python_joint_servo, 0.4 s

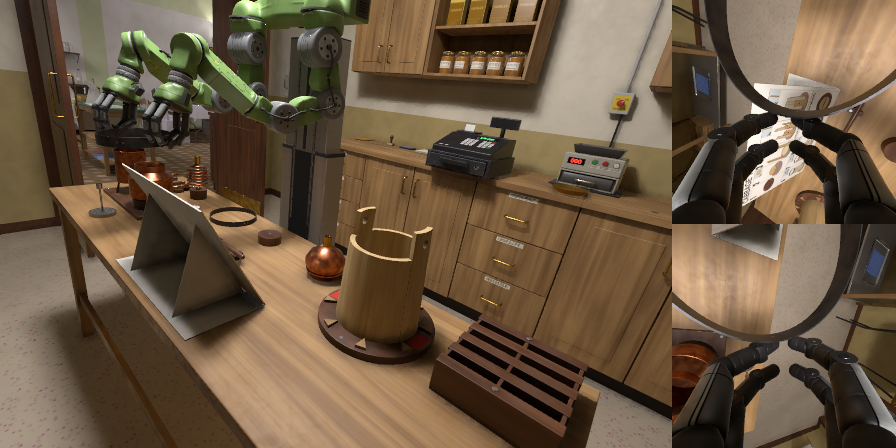R joints -9 -8 77 53 43 -121 38, 604 -118 326, 40 8 -91, 89 19 40, 9, tips 18 -12 146, 18 12 146, -18 13 146, -18 -13 146. L joints -16 -14 73 68 38 -134 72, 555 112 325, 39 10 -92, -90 -19 -40, 13, tips 19 15 146, 18 -15 146, -18 -14 146, -18 14 146. Torso joints 773. Base. Camera 936 1058 484, -72 -60 -35, -67 73 11
right.servo_j([-0.150, -0.141, 1.351, 0.918, 0.743, -2.115, 0.669])
right.gripper.move(0.009)
right.move_thumb(0.018, -0.012, 0.146)
right.move_index(0.018, 0.012, 0.146)
right.move_middle(-0.018, 0.013, 0.146)
right.move_ring(-0.018, -0.013, 0.146)
left.servo_j([-0.275, -0.245, 1.274, 1.192, 0.661, -2.340, 1.260])
left.gripper.move(0.013)
left.move_thumb(0.019, 0.015, 0.146)
left.move_index(0.018, -0.015, 0.146)
left.move_middle(-0.018, -0.014, 0.146)
left.move_ring(-0.018, 0.014, 0.146)
torso.move(0.773)
base.move(0.000, 0.000, 0.000)

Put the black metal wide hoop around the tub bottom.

right.servo_j([-0.155, -0.141, 1.353, 0.918, 0.747, -2.112, 0.672])
right.gripper.move(0.011)
right.move_thumb(0.019, -0.014, 0.146)
right.move_index(0.018, 0.014, 0.146)
right.move_ring(-0.018, -0.014, 0.146)
left.servo_j([-0.279, -0.244, 1.276, 1.192, 0.666, -2.335, 1.267])
left.gripper.move(0.012)
left.move_thumb(0.020, 0.013, 0.146)
left.move_ring(-0.018, 0.015, 0.147)
base.move(-0.035, 0.076, -0.001)
